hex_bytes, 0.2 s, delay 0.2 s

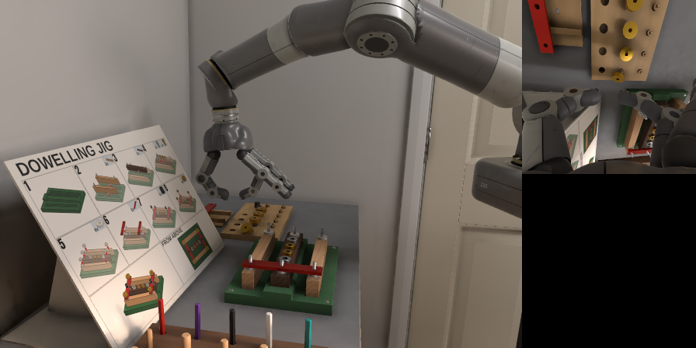R -56 285 978, 11 99 -2, 98 -11 -18, 24, tips 0 -25 158, 30 125 157, 0 22 160, -30 125 157. Base. Camera 1243, 0 23 97, 100 -2 0

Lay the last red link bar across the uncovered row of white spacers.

9906777E8814801808D78800800800800800800800800800800800800800800800
